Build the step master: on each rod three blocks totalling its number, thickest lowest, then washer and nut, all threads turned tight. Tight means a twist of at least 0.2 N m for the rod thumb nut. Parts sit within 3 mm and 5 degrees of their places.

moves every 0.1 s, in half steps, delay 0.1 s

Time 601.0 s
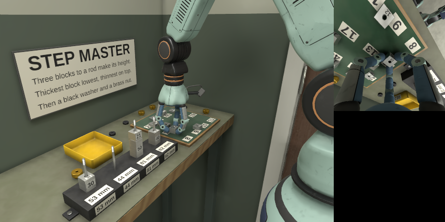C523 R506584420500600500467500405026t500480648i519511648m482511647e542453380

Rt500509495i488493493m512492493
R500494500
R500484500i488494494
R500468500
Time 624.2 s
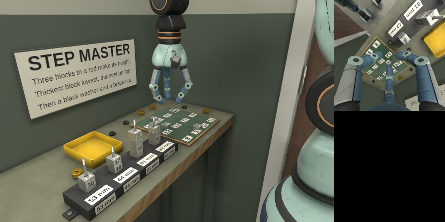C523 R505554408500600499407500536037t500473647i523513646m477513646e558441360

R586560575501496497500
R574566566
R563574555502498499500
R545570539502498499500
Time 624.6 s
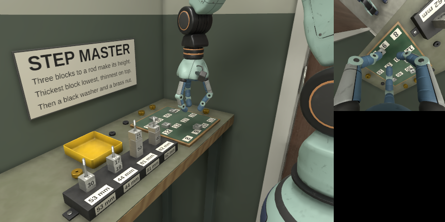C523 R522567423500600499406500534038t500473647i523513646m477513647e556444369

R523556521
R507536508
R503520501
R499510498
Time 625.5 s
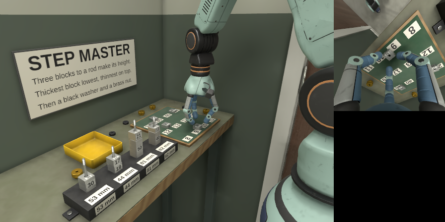C523 R527579427500600499406501533038t500473647i523513646m477513647e552449379

R500520500
R500524500
R500520500t500506499i496498500m504498500
R500512500
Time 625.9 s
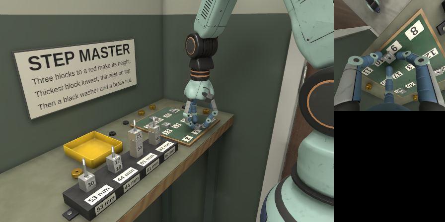C523 R527583427500600499406501533038t500473647i523513646m477513647e551450381

R500506500t500506500i496497500m504498500
Rt500505500i496497500m504498500
R500502500t500505500i496497500m504498500
Rt500501500i499500500m501500500
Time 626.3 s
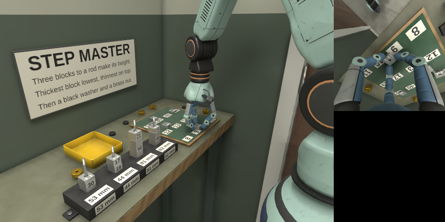C523 R527584427500600499406501533027t500480647i519511647m481511647e550451383

Rt500504498i495497497m505497497
R500500500t500507497i490495495m510494495
R500492500t500509496i488493494m512493494
R500482500
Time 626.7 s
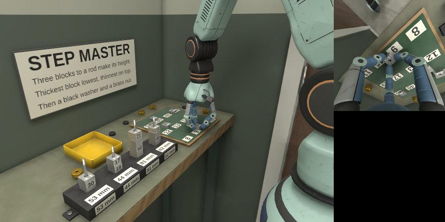C523 R527584427500600499406501533024t500481646i518510646m482510646e550451383

R499466496
R493452492i488495495
R479442478
R464438462
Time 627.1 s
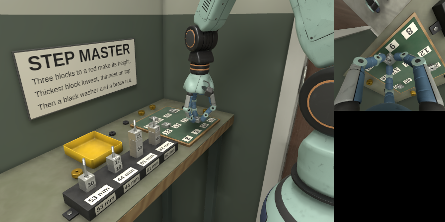C523 R525575426500600499406500533023t500482646i518510646m482510646e552448378

R448436441
R433442425
R425450415
R421458410
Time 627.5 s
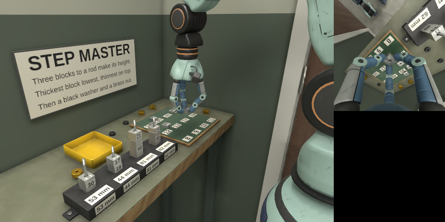C523 R513562412501600500406501533023t500482646i518510646m482510646e556443365

R419464409
R419468409498502501500
R418468407
R418468407
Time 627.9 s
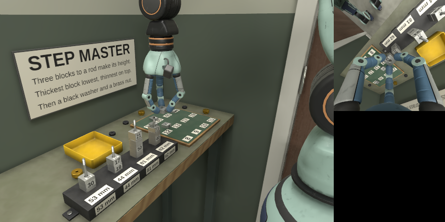C523 R496554392501600501406501534023t500482646i518510646m482510646e557441358

R416468408
R416468408
R415472406
R417478405498502501500
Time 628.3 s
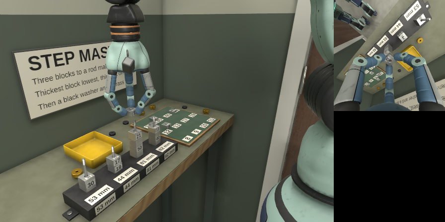C523 R479547372501600501406501534023t500482646i518510646m482510646e553442356

R419492409m512495495
R426508417
R442530436
R464548462
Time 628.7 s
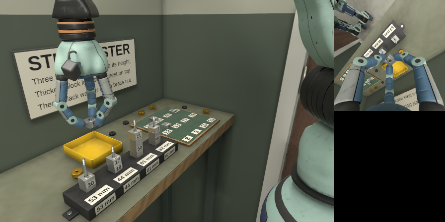C523 R462546353501600501406501535023t500482646i518510646m482510646e541446353

R482556481
R495552493i487495494
R502538499
R501520502
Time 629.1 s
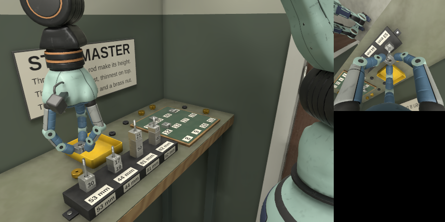C523 R459557350501600500406501535023t500482646i518510646m482510646e533450352

hold
R500502500
hold
hold
R502502499500504500500
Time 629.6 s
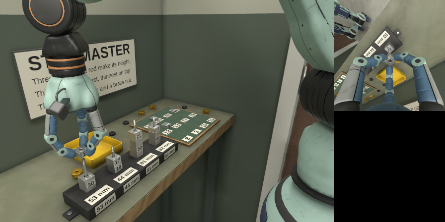C523 R459559350501600500406501535023t500482646i518510646m482511646e532450352

R504506499500508500500
R504508499500506500500
R502510499500504500500
R500510500
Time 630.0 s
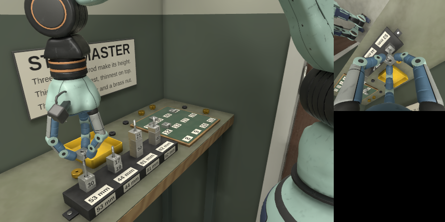C523 R460560350501600500408501539023t500482646i518510646m482511646e532450352

R500512500
R500522500
R500532500t500507497i487496494
R500538500
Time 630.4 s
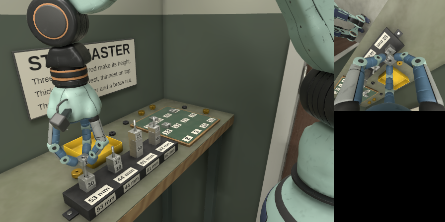C523 R460564349501600500408501539023t500482646i518510646m482511646e530451352

R502536499
R502528499
R500518500t500505498i490497496m510496496
R500510500t500502499i497499499m503499499
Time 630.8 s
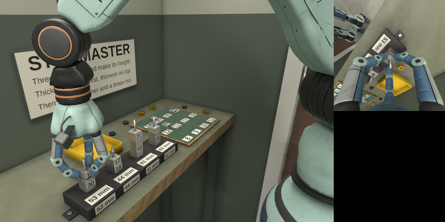C523 R460571349501600500408501539023t500482646i517511646m482510646e527454352

R500504500t500499500i501500500m499500500
Rt500497500i503502500m497501500
Rt500495500i504502500m496502500
Rt500491500i506504500m494504500
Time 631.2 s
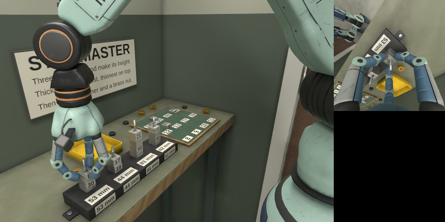C523 R460572349501600500408501539028t500480646i520512646m479511647e526454352

Rt500493500i504502500m497503500
Rm499501500
R500498500
R500486500
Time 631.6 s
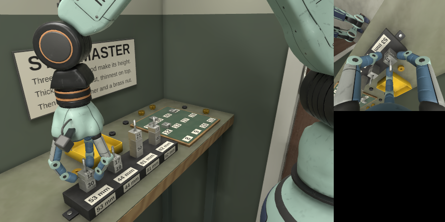C523 R460572349501600500408501539040t500472646i524514646m476514647e526454352

R500470500
R500442500
R501422502
R504418509t500503499i495497498m505497498
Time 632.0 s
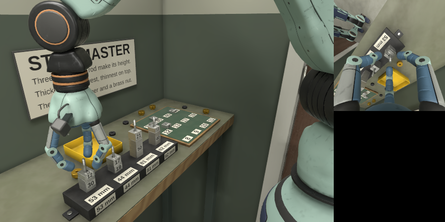C523 R460563349500600500408500539040t500472646i524514646m476514647e529452352

R510428522500498500500t500499500i501500500m501500500
R525446548t500502500i497498499m504498499
R538464573500498500500t500506499i493496498m507496498
R547484591t500509497i489494496m510494496
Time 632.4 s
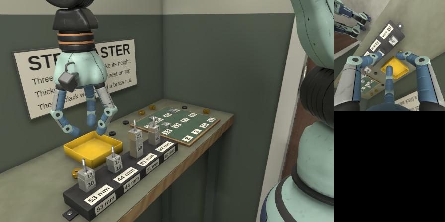C523 R464549357500600500408500538034t500474646i522513645m479512646e539447353

R551500602500498500500t500498501i503502502m496502502
R553510606499496498500i507504503m492504503
R553514606501496497500
R553518606502496499500
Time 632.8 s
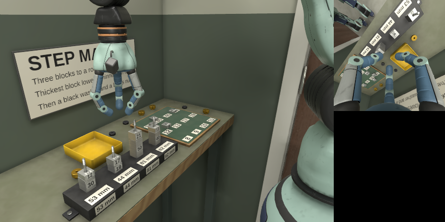C523 R475549379500600499407501536034t500474646i522513646m479512646e547444358

R555520606502496499500m499501500
R554520604502496499500
R553522606502496499500
R552528604
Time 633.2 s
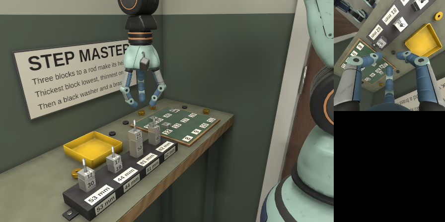C523 R486553402500600499406500533038t500473647i523514647m477513647e549444363

R551534602502498499500
R547544598502496499500
R541554585
R530564562504498499500
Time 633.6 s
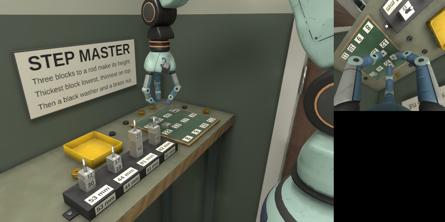C523 R497561423500600498405501531038t500473647i523514647m477514647e547448372

R518568536
R508562514
R501550504
R500534500
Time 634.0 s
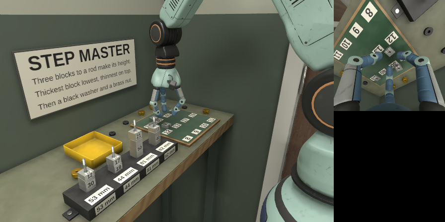C523 R500575431501600499405501530038t500473647i523514647m477514647e542453381

R499518498
R499506498
R500504500
R500502500
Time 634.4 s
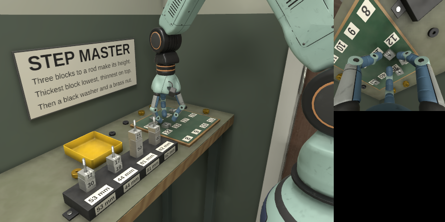C523 R500578430501600500405501530038t500473647i523514647m477514647e540455383

hold
hold
hold
R500510500
R498522501
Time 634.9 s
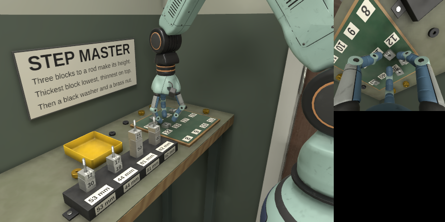C523 R500579430500600500405500530038t500473647i523514647m477514647e540455383

R498524501
R500518500t500505500i496497500m504497500
R502512499
R500506500t500505500i495497500m505497500
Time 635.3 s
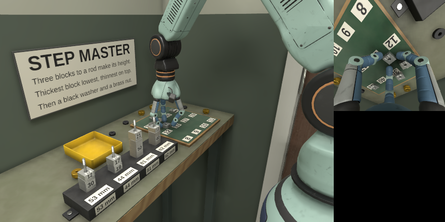C523 R500583430501600500405501530034t500476647i522512647m478512647e539457385

Rt500505500i495498500m505497500
R500502500t500505500i495498500m505497500
Rt500501499i498499499m503499499
Rt500504497i493496496m507496496
R500500500t500508496i489493494m511494494
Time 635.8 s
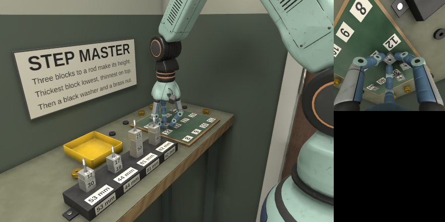C523 R500584430500600500405500530026t500480647i518511647m481510648e538458386

R500492500t500509496i488493494m512493494
R500482500i488494494
R497466497
R494450489
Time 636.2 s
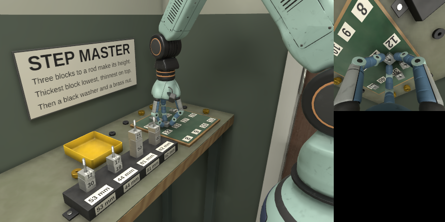C523 R500582430500600500405500530024t500481646i518509646m482510646e539457385

R486440473i488495495m512494494
R476434453
R462434429
R454440411498502501500
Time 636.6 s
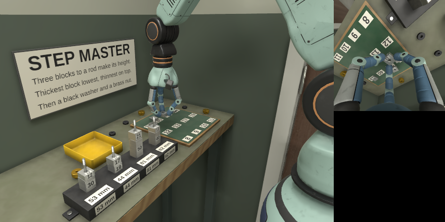C523 R497570425500600500405500530024t500481646i518509646m482510646e543451377

R449448399
R445454394497502499500
R444458391
R443462389498502501500
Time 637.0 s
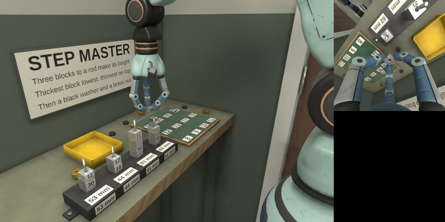C523 R487558404501600500405501532024t500481646i518510646m482510646e546446366

R444464391
R442464391498502501500
R442466391498502501500
R443470387498502501500
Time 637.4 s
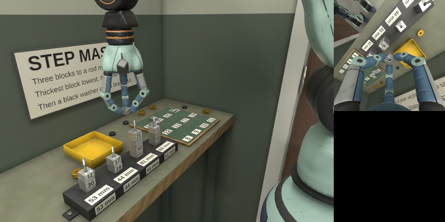C523 R475549380501600500406500533024t500481646i518510646m482510646e547444358

R444484391498502501500
R447500398498502501500
R458524422
R473546450
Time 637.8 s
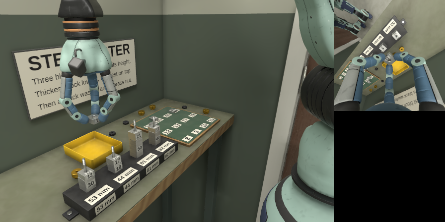C523 R463545357501600501406500534024t500481646i518510646m482510646e541446353

R487556477
R497554493
R502538499
R500520500
